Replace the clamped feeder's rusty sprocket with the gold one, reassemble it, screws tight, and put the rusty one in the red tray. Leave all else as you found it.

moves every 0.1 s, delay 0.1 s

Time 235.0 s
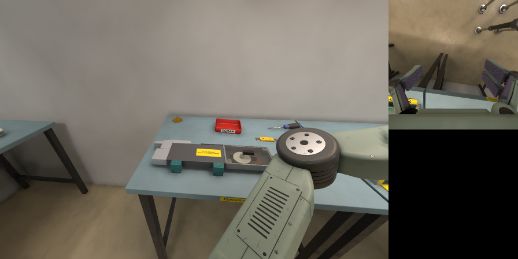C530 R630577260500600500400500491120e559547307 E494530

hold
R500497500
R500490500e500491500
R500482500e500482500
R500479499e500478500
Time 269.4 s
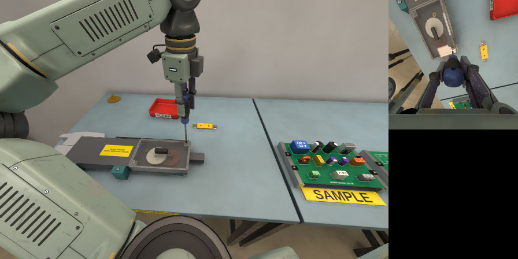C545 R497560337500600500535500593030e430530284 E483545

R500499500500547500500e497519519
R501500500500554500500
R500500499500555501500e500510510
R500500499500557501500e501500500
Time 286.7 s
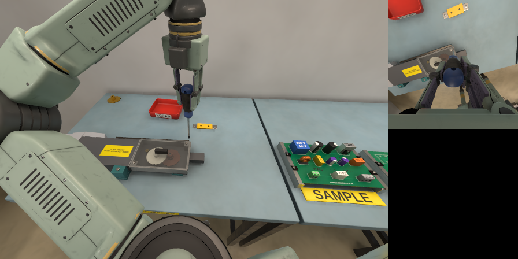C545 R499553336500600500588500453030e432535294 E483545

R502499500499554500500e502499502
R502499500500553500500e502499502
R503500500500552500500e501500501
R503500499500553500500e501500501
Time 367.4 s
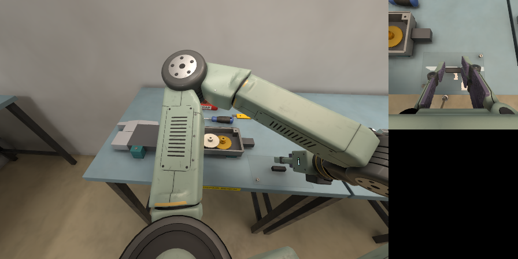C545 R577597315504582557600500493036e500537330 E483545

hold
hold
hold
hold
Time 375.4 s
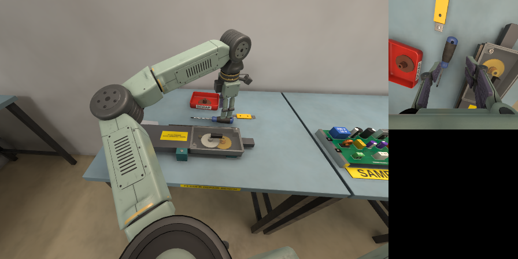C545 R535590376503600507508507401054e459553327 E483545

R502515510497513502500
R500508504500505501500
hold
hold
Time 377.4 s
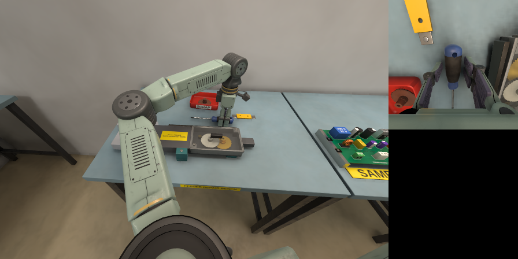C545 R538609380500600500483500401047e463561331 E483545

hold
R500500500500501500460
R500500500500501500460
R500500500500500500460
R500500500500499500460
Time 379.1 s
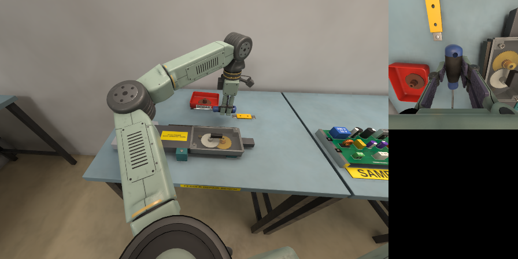C545 R538592380502600505492505400032e464553330 E483545

R502478506515470492500
R502482506515469492500
R503483507515468491500
R503483507515468490500e494496495
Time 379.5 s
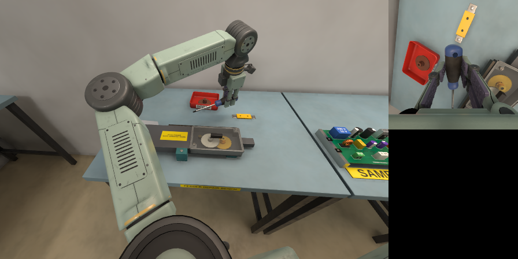C545 R539582383506595530539525411032e458546324 E483545

R502483506514471487500e493508500
R502483507514472484500e491506497
R502483506514473481500e490501494
R502482506514474480500
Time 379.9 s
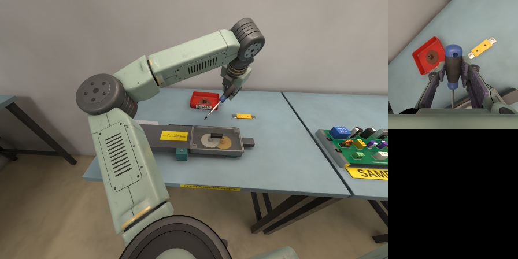C545 R540575386508585553578527444032e455546322 E483545

R502482506514474479500
R502485505514475480500
R502498499511480484500
R501512493508485488500
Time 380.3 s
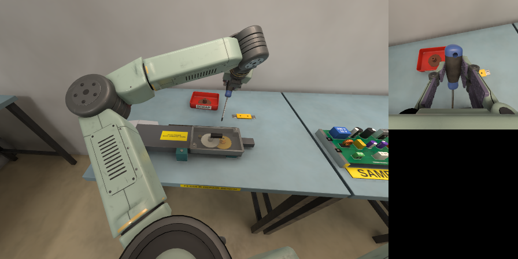C545 R541568388508569572598508482032e452545320 E483545

R500519491505492493500
R499518491501498498500
R499511494
R499503498498500500500
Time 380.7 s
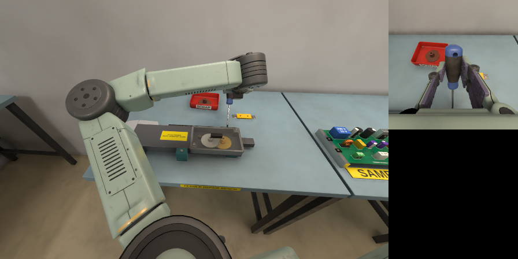C545 R541575384506564577600500492032e450548320 E483545

R499497495493500501500
R499493490488500501500
R500491486484500501500
R500491485482500501500
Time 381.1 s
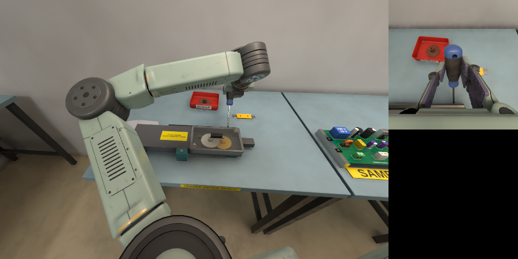C545 R541574382505572569600500492032e451547320 E483545

R500491485482500501500
R499492484482500501500
R499494483482500502500
R499494483481500502500
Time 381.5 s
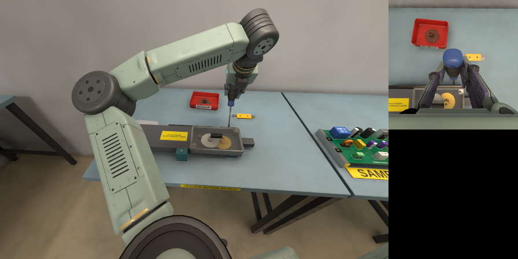C545 R541570375504588548600499492031e455544321 E483545

R499495484481500502500e513492503
R499496484481500502500
R499496483481500501500
R499497483482500501500
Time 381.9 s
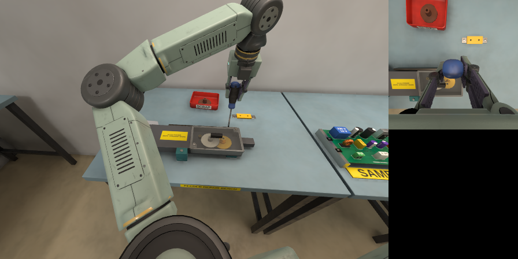C545 R540568368502597523600500492031e460541323 E483545

R499498484483500501500
R499497487485500502500
R499487493491500502500
R500477498496498501500
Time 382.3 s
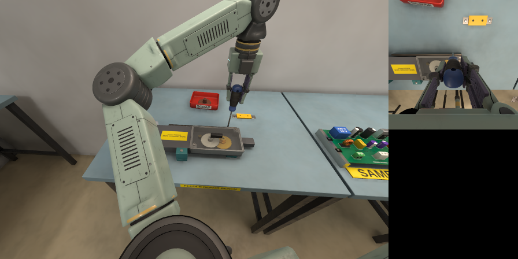C545 R540566362500600501600500492031e464541325 E483545

R502473498500488500500
R505478496501477500500
R507487493501465500500
R509496490500456501500e502490495
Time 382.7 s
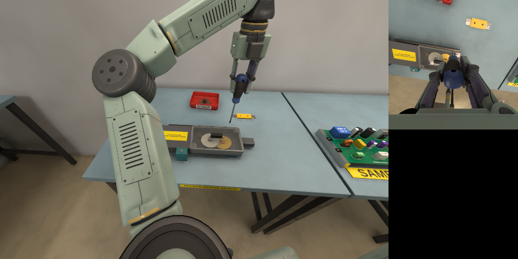C545 R541556360500600499598500517030e469535323 E483545

R510500489500453501500e501492495
R510501490500455500500e500487491
R507500492500463500500e500491494
R505500494500474500500e501503502
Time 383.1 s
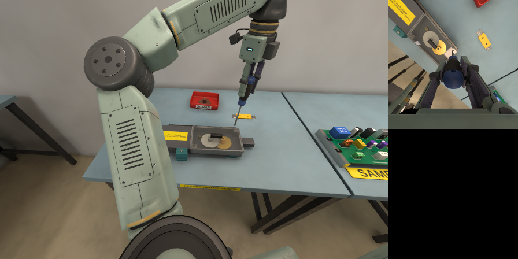C545 R545556356500600499566501576030e470529320 E483545

R503500498500487500500e501506504
R501500500500496500500
hold
hold
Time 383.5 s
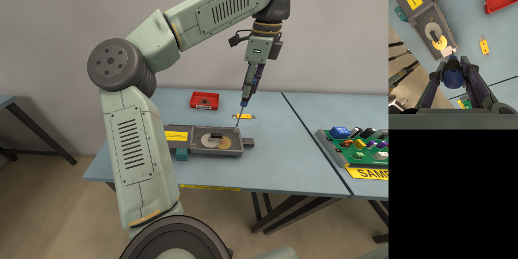C545 R546556355500600499551501586030e470530321 E483545

hold
hold
R500500500501500500500
hold
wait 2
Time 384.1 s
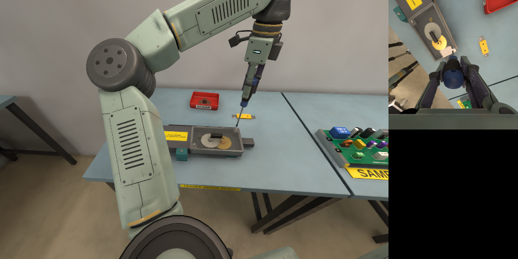C545 R546557355500600500551500586030e470530321 E483545

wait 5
R500502499
R500505499
R500506500
R500505500
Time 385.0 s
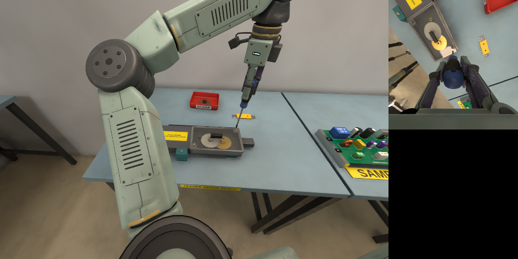C545 R546558355500600500551500586030e469530321 E483545

R500503499500511500500
R500501499500529500500
R500501500500541500500
R500502500500545500500
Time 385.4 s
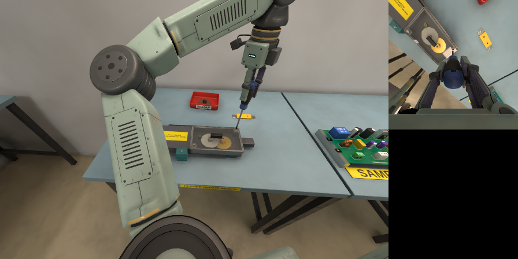C545 R546559354500600500574500567030e469533322 E483545

R500502499500546500500
R500502499500545500500
R500502500500544500500
R499501500500546500500
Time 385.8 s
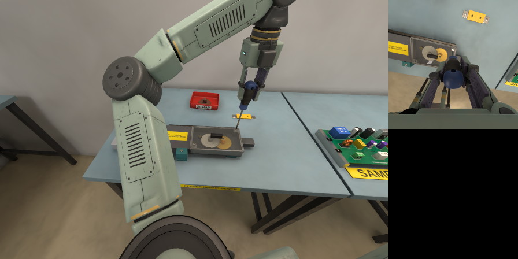C545 R546559354500600500600500505030e470539326 E483545

R499501499500546500500
R499501499500546500500
R499502500500545500500
R500502500500545501500
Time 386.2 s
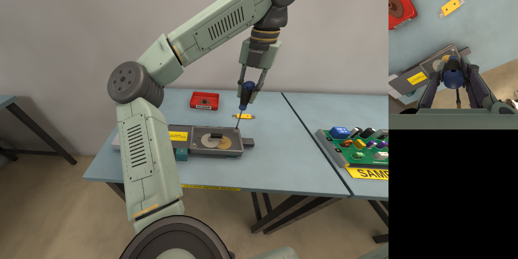C545 R546559354501600500580500439030e471542328 E483545

R500501500500546501500
R499501500500546500500
R499502501499545500500
R499502501499546500500
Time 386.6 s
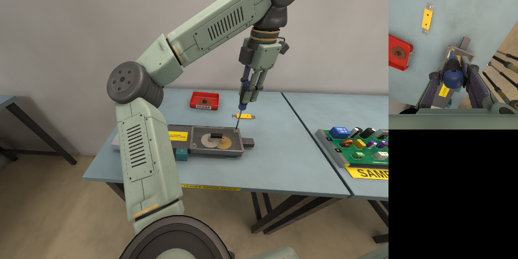C545 R546560354500600501522500402030e470542328 E483545

R500501500500546501500
R500501500500545500500
R499502501500545500500
R499502501499545500500
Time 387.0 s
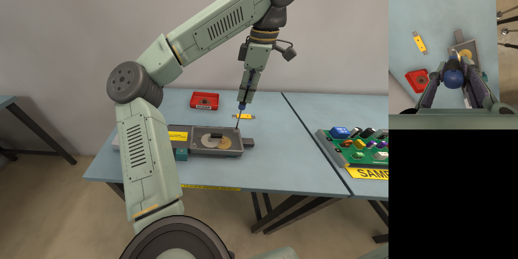C545 R545560354500600501454501411030e470542327 E483545

R500501501499545501500
R500501501500545501500
R500501501500546501500
R500502501500546500500
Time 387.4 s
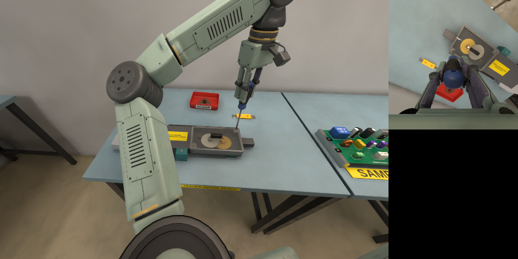C545 R545560354500600500408501462030e470541327 E483545

R500502501500545501500
R501502501500545501500
R501501501500545501500
R500502501500544501500
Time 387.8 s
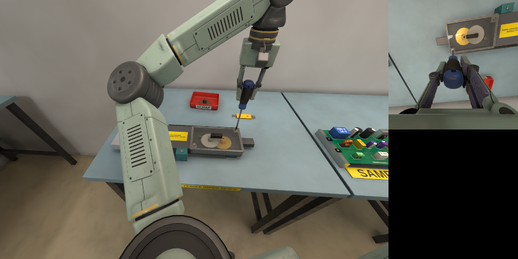C545 R546560355500600500405500530030e471542328 E483545

R500502500500528500500
hold
hold
hold
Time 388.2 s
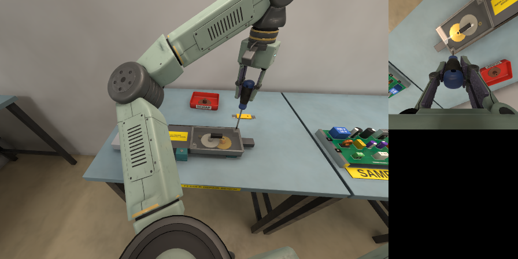C545 R546560355501600500420500560030e471542328 E483545

R500499500500498500500
R500498500500492501500e499490495
R500498500500473501500
R499498500500453500500
R499499499500445500500
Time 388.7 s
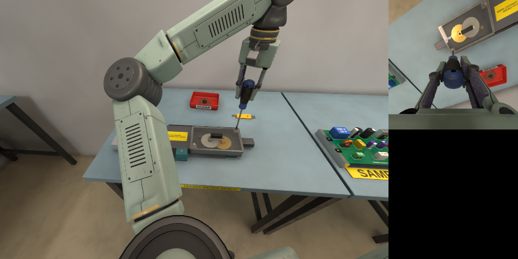C545 R546559355500600500410500544030e470538326 E483545

R499499499500443500500e495478485
R499499499500443500500e496484488
R500499499500443500500e498492493
R500500499500443500500e499498498
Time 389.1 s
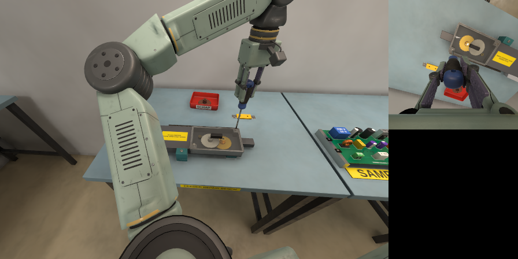C545 R545559354500600500408500461030e468531321 E483545

R500500499500444500500e499500500
R501500499500444500500e499500499
R501500499500442500500e500500500
R501500499500443500500e500499499
